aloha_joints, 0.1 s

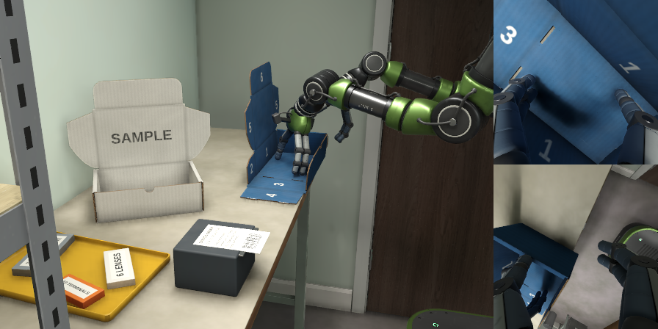R joints -3 -6 114 23 -58 152, 528 -145 861, 24 12 -96, -85 -45 -27, 99, tips 0 -75 142, 12 41 147, -12 41 147. L joints -22 16 85 11 -61 140, 612 22 820, 20 17 -96, 58 -81 -3, 119, tips 0 69 145, 12 -67 147, -12 -67 147. Torso joints 616. Base. Camera 371 1319 1279, 25 -91 -33, -96 -27 0
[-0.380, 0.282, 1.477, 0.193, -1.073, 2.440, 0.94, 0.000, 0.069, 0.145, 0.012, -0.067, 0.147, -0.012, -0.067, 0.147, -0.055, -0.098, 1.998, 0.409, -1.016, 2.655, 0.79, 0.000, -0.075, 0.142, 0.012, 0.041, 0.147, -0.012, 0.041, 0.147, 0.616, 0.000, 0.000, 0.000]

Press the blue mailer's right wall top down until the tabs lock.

[-0.366, 0.254, 1.472, 0.238, -1.008, 2.406, 0.82, 0.000, 0.069, 0.145, 0.012, -0.068, 0.146, -0.012, -0.051, 0.151, -0.070, -0.055, 1.988, 0.360, -1.093, 2.704, 0.72, 0.000, -0.066, 0.146, 0.012, 0.041, 0.147, -0.012, 0.040, 0.147, 0.614, 0.000, 0.000, 0.000]
